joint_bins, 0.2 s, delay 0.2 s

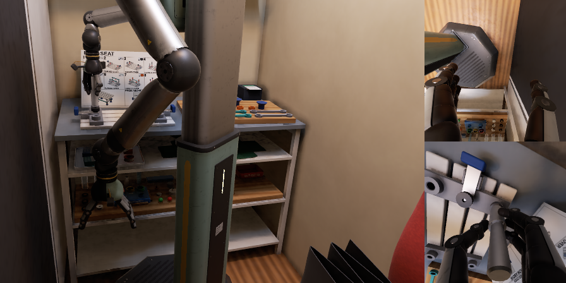R joints 67 20 -81 53 -78 -18 133, 616 -186 917, 0 -1 -100, 97 -24 0, 26, tips 0 -19 144, 23 14 145, 0 24 147, -23 14 145. L joints -49 2 0 97 0 -48 -131, 75 251 671, 0 2 -100, 66 75 2, 126, tips 0 76 145, 23 -74 147, 0 -74 147, -23 -74 147. Torso joints 904. Base. Camera -645 889 1301, 47 -81 -35, -85 -52 6

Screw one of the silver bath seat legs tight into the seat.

128 129 128 129 127 128 130 50 128 121 130 128 128 128 128 139 130 128 128 128 128 128 128 128 128 128 128 255 128 128 128 128 128 128 128 128 128 128 128 128 128 128 128 128
